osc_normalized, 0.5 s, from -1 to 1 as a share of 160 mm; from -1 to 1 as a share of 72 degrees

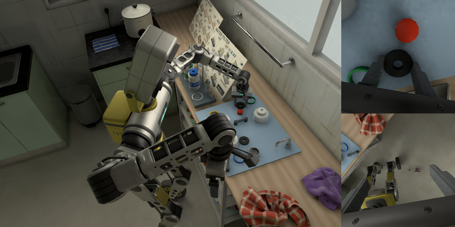R 368 -270 479, 0 0 -100, 0 -100 0, 110. L 402 464 21, 0 0 -100, -100 -2 0, 48. Base. Camera 412 -639 1158, -26 63 -74, 96 26 -12

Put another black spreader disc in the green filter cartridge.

[0.000, 0.000, 0.000, 0.000, 0.000, 0.000, -1.00, -0.007, -0.001, 0.437, 0.000, 0.000, 0.000, 0.19, 0.000, 0.000, 0.000]
